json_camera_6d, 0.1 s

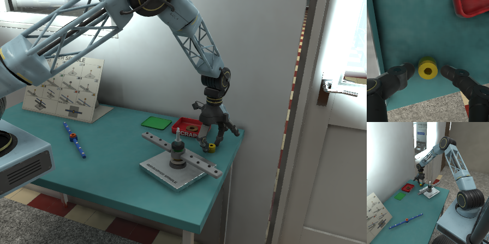R 112 87 1247, -1 89 45, 71 -31 63, 42, tips 0 -34 176, 30 125 157, 0 32 178, -30 124 157. Camera 669, 1 -89 -45
{"arm": {"position": [0.112, 0.087, 1.247], "rotation": [-0.704, -0.327, 0.631, 0.710, -0.307, 0.633], "gripper": 0.042, "thumb": [0.000, -0.034, 0.176], "index": [0.030, 0.125, 0.157], "middle": [0.000, 0.032, 0.178], "ring": [-0.030, 0.124, 0.157]}}

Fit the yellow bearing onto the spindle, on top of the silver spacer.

{"arm": {"position": [0.112, 0.087, 1.248], "rotation": [-0.704, -0.327, 0.631, 0.710, -0.307, 0.633], "gripper": 0.031, "thumb": [0.000, -0.028, 0.176], "index": [0.030, 0.125, 0.157], "middle": [0.000, 0.026, 0.178], "ring": [-0.030, 0.124, 0.157]}}
